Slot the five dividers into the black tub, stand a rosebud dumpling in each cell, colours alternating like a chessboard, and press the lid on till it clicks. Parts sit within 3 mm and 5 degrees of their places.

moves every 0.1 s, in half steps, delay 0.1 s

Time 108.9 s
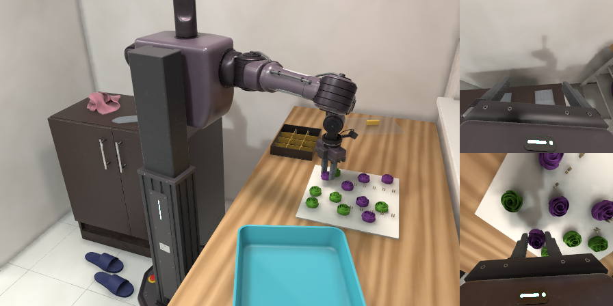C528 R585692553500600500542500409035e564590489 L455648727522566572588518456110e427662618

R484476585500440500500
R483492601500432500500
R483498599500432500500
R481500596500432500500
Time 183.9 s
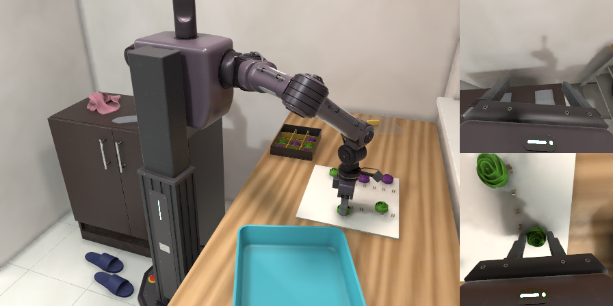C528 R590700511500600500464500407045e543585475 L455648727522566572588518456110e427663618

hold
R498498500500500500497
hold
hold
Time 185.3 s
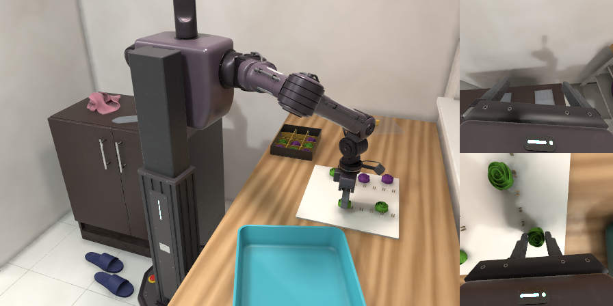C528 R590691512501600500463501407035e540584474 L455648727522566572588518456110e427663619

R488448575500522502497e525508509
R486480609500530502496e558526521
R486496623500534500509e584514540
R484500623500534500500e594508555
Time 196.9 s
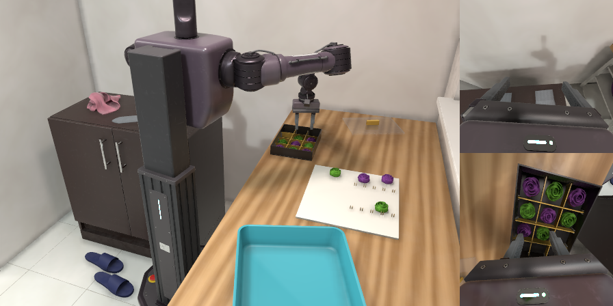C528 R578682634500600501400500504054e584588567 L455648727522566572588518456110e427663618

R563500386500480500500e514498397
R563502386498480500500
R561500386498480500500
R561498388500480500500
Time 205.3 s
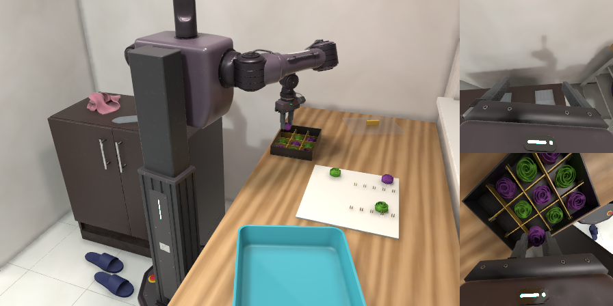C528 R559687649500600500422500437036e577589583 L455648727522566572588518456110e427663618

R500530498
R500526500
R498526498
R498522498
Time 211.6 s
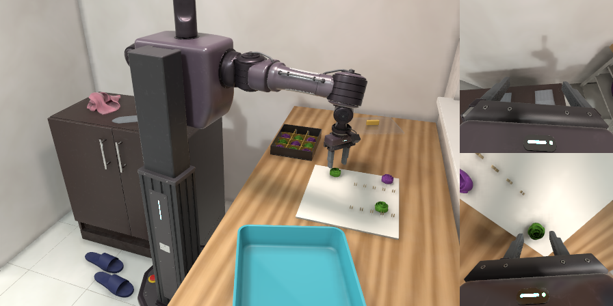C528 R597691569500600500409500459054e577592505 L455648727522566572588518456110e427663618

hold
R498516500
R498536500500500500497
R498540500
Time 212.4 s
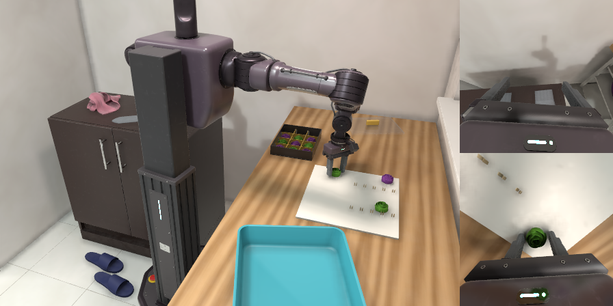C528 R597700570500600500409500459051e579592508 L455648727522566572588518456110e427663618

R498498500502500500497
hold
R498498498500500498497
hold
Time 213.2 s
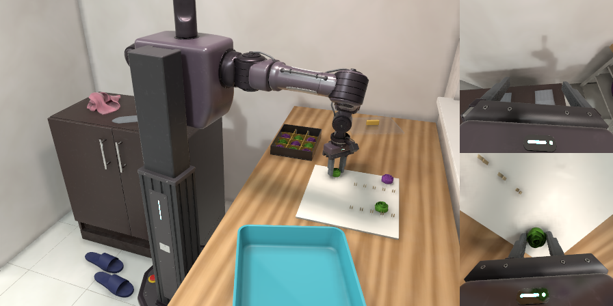C528 R597700569500600500409500459040e579592508 L455648727522566572588518456110e427663618

hold
R498498500500500500497
R498498500500500500496
R498498500500500500509
R496498500500500500497
R496498500500500500496
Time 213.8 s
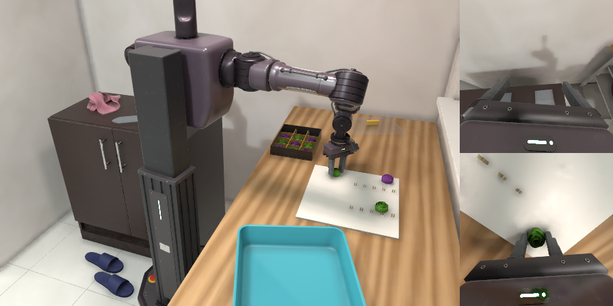C528 R597700569500600500409500459037e579592508 L455648727522566572588518456110e427663618

R498498498500500500509
hold
hold
hold
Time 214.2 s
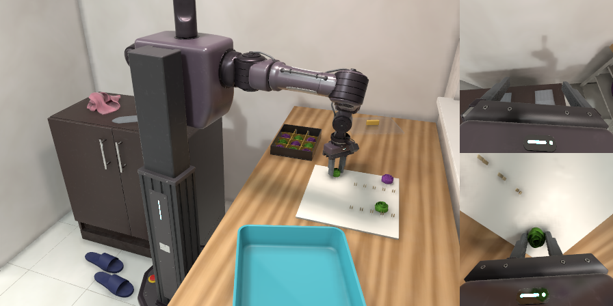C528 R597700569500600500409500459036e579592508 L455648727522566572588518456110e427663618

R498498500500500500497
hold
R498498500500500500509
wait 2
R498468500500500498497
R498438504500502498496
R494420521500512500509
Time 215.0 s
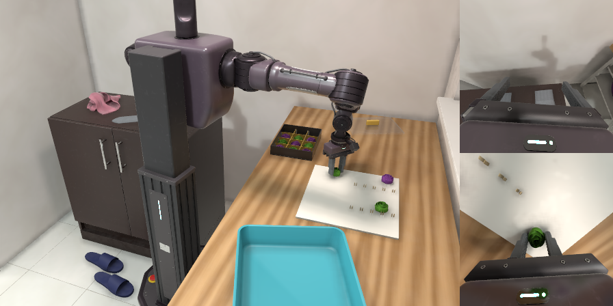C528 R597697569500600500409500459036e578592507 L455648727522566572588518456110e427663618

R491420547500526502500
R490450585498546500509
R489484617498564500497e548482612 Le500500504
R489498632500570500496e544478630
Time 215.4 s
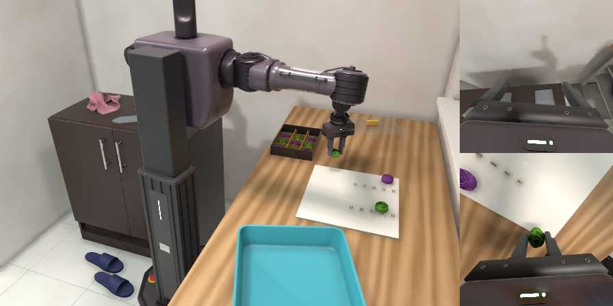C528 R596682580500600500402501479034e581591512 L455648726522566572588518456110e427663618

R489496632500572500500e532482628
R484500625500572500500e518494627
R484498627502572500500e504500629
R485498629502572500500e491506630
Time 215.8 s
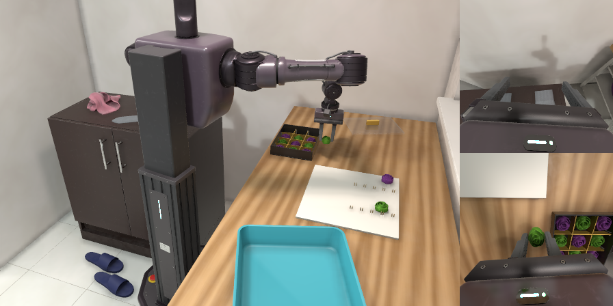C528 R594683610500600499406500533034e588588541 L455648727522566572588518456110e427662618

R485498629500572500500e479512632
R486498627500570498500e467516629
R487502617502564498496e457518618 Le504498500
R490512585502548498509
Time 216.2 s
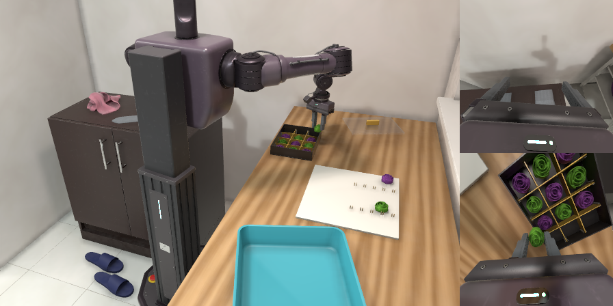C528 R591683639500600499437501578032e584590569 L455648727522566572588518456110e426663619

R493520547502528500500
R498516516502512500500
hold
hold
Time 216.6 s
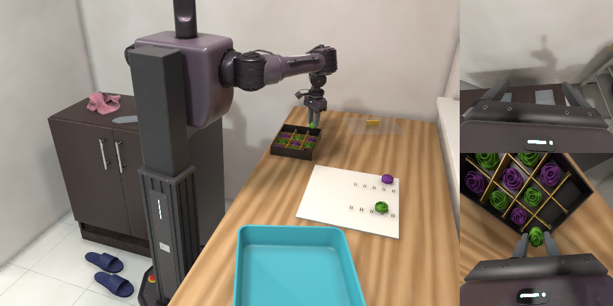C528 R590686652500600500459500591032e577594583 L455648727522566572588518456110e427663618

R498498498
hold
hold
hold
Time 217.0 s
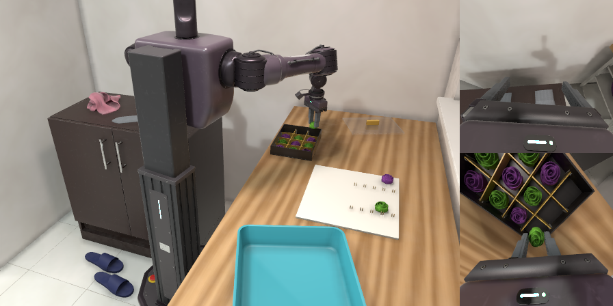C528 R590686652500600500459500591033e577594583 L455648727522566572588518456110e427663618

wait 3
R498498496
R500498496
hold
hold
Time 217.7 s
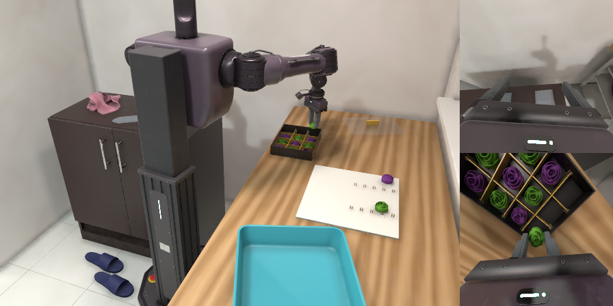C528 R591686652500600500459500591033e577594582 L455648727522566572588518456110e427663618

hold
R498514500500502500500
R498528500
R498530498
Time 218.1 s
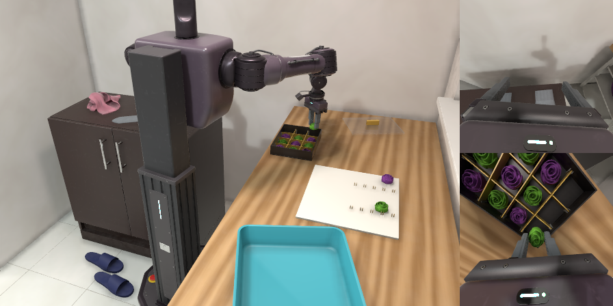C528 R590689652500600500459500591033e577594583 L455648727522566572588518456110e427663618

R498526498
R498524498
R498522498
hold
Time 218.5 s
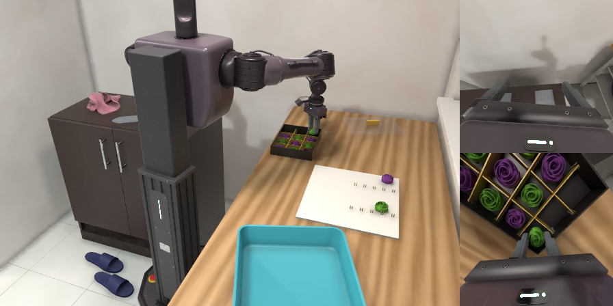C528 R591695652500600500459500591033e576598584 L455648727522566572588518456110e427663618

R498502498
hold
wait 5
R500496498
hold
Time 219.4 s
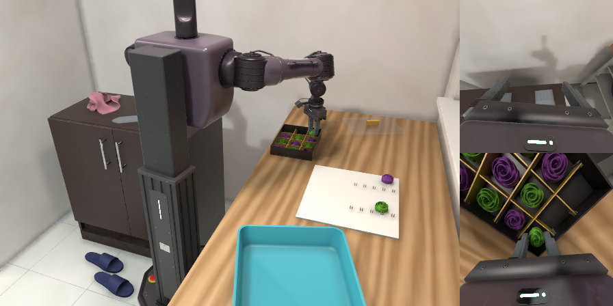C528 R591696652500600500459500591033e576599584 L455648727522566572588518456110e427663618

hold
hold
R498498498500500498512
hold
R498498498500500500500
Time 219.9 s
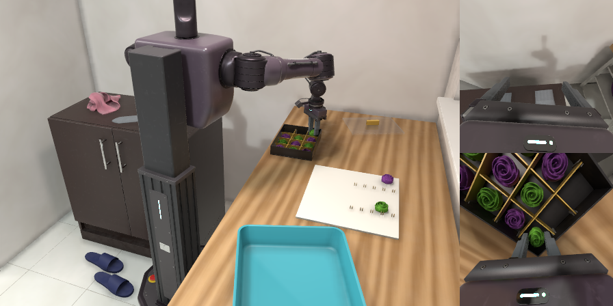C528 R591696652500600500459500591033e576599584 L455648727522566572588518456110e427663618

hold
hold
hold
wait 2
R498470498
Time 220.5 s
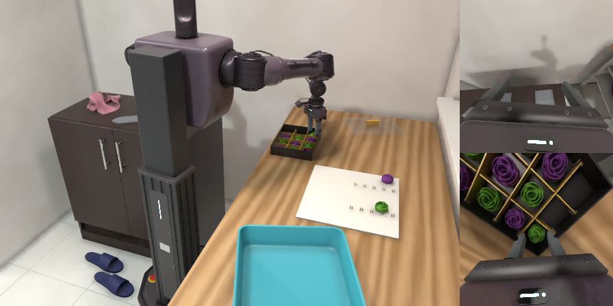C528 R591696652500600500459500591045e576599584 L455648727522566572588518456110e427663618

R501442492500498500509
R514434467500490500500e521458470
R529440437500482500500e533458443
R546464411500474500500
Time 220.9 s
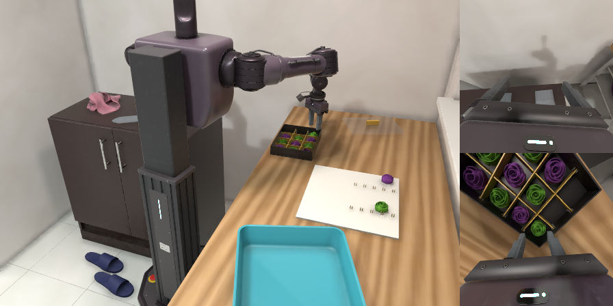C528 R592687649500600500456500590045e579593580 L455648727522566572588518456110e427663618

R556490394500466500500
R559500386500464500500
R559500388498466500500
R557498390498466500500
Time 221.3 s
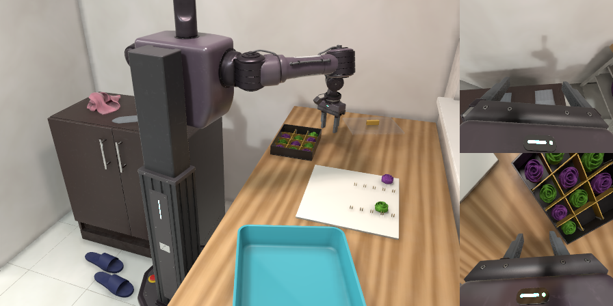C528 R603682630500600501439500579054e587589559 L455648727522566572588518456110e427662618

R557498390500464500500
R557500388500464500500
R557500388498464500500e493496435
R557500388498464500500e493496441
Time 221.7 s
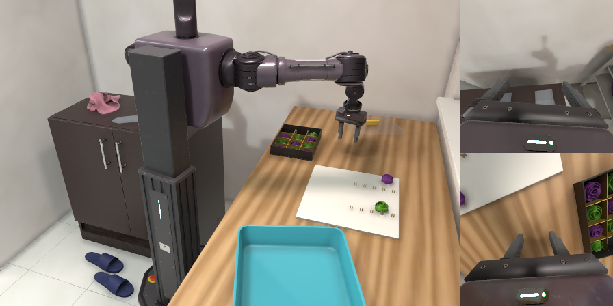C528 R618682602500600501418500557054e588589538 L455648727522566572588518456110e427662618

R557498390500466500500e490504443
R557498388500466500500e487504450
R557500390498464498500e490504461
R554506395498466498500
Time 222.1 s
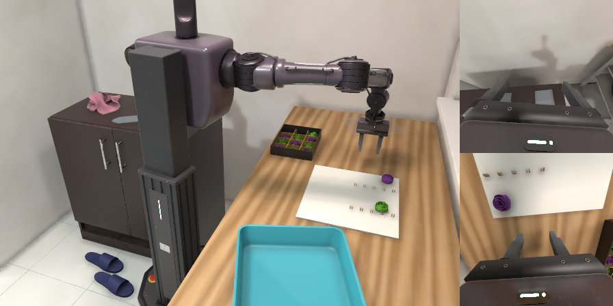C528 R631683577500600501405499533054e585589524 L455648727522566572588518456110e427663618

R547516405500470500500
R531530439500480500500
R513540473498490498500
R503526492
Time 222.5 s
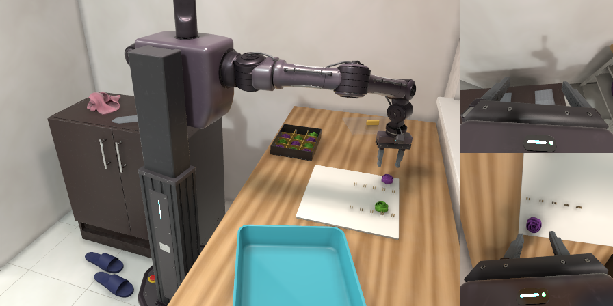C528 R642687557499600501401499512054e584590520 L455648726522566572588518456110e427662618

hold
hold
hold
R496498500
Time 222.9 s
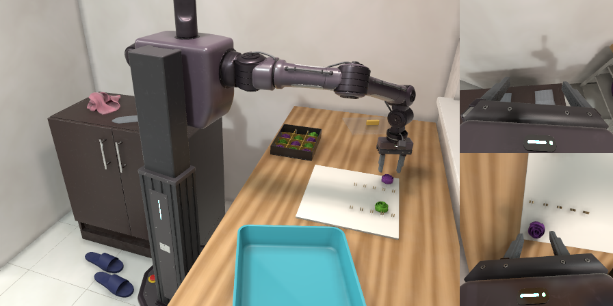C528 R643691557500600500400500510054e584591521 L455648727522566572588518456110e428662618

hold
hold
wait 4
R496498502
hold
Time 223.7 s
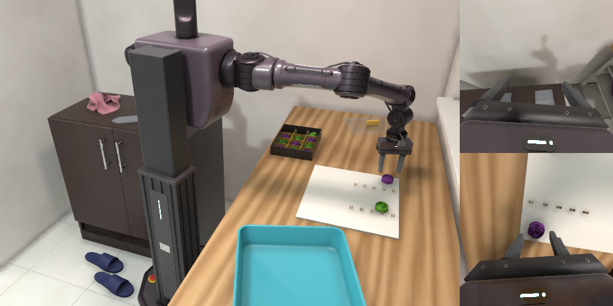C528 R642691557500600500401500510054e584591521 L455648727522566572588518456110e427663618

hold
hold
R498516500
R498534500500500500497
R498538500
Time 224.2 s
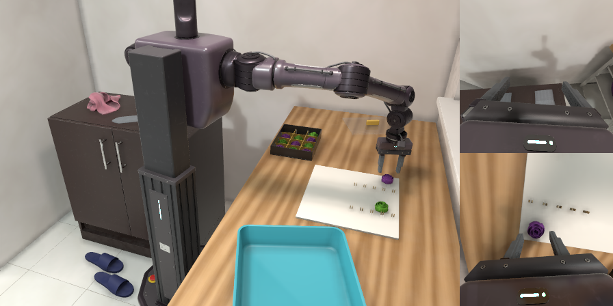C528 R642692557500600500401500510054e585591521 L455648727522566572588518456110e427662618

R498532500
R496516500
R496502500502500500497
hold
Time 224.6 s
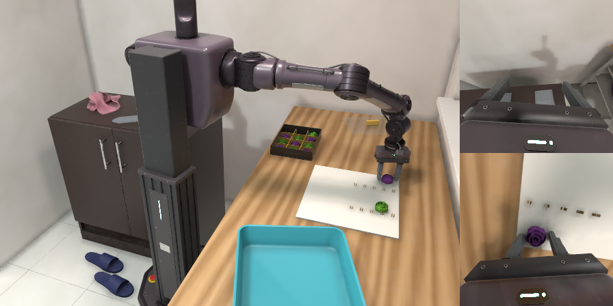C528 R642700557500600500401500510051e585593524 L455648727522566572588518456110e427663618

R498498498500500498497
hold
R498496500500500500497
hold
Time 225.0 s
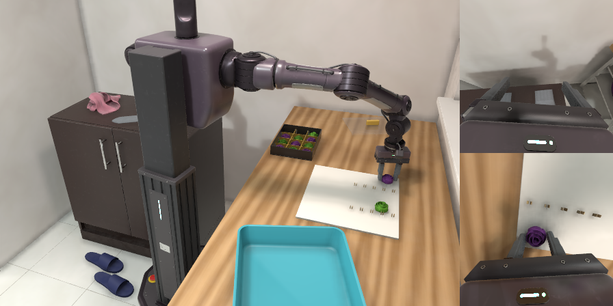C528 R642700557500600500401500510045e585593524 L455648727522566572588518456110e427663618

R496498500500500500497
hold
hold
hold
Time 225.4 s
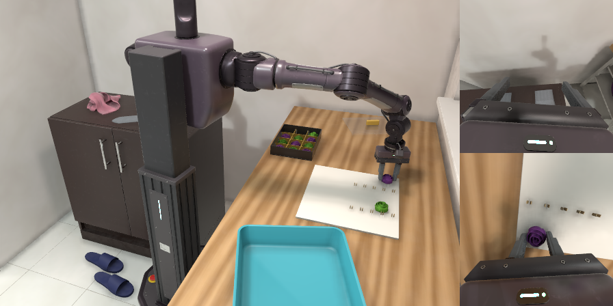C528 R642700557500600500401500510040e585593524 L455648727522566572588518456110e427663618

R498496500500500500497
R498496500500500500496
hold
hold
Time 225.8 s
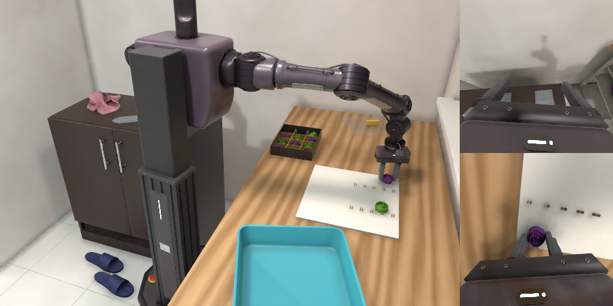C528 R642700557500600500401500510037e585593524 L455648727522566572588518456110e427663618

hold
R496470500
R496442502
R488422513500500500497
R474418531500500500496
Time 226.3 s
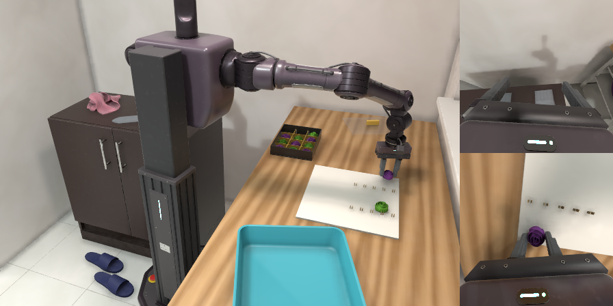C528 R642695557500600500401500510036e585592522 L455648727522566572588518456110e427662618

R455446563500500500509
R437478592
R432496605
R430500605500500500497e514488552 Le500502502
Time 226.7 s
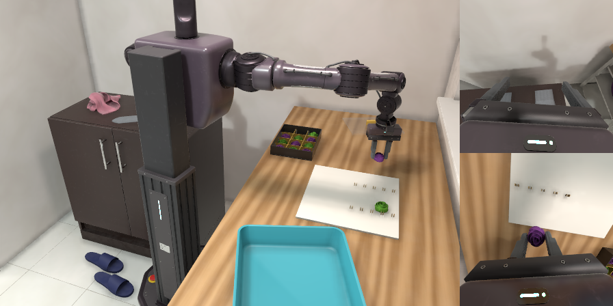C528 R633682571500600500401500510035e584590520 L455648726522566572588518456110e427663618

R430500605
R430496605502500500509
R428498601
R430498603
